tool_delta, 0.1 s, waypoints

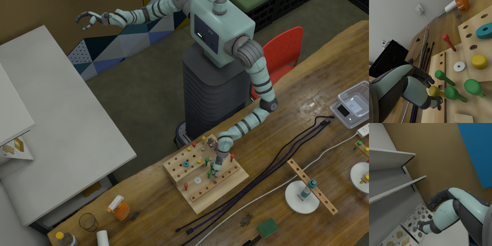R -551 1229 1283, -80 23 -55, -59 -15 80, 42, tips 13 12 104, 18 67 105, 3 67 105. L 119 1716 697, 0 100 0, 29 0 96, 31, tips 13 -17 104, 17 -61 105, 3 -61 105. Base. Camera 1809, -2 87 50, 100 3 0

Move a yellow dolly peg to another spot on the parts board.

R500500500500500500501i500500500m500500500 L500500500500500499501t500500500i500501500m500501500 B501500500
